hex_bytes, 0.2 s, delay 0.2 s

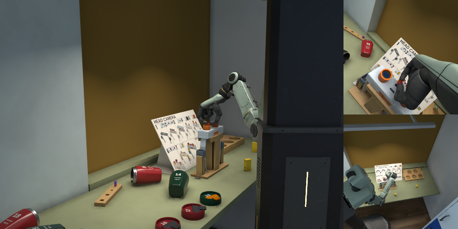R 179 312 1641, -5 100 2, -94 -6 32, 3, tips 22 38 128, 24 67 131, 8 54 78, -14 51 69. Base. Camera 1327, 0 16 99, 100 1 0

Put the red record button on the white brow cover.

80980082B800800800FFB800800800800800800800800800800800800800800800
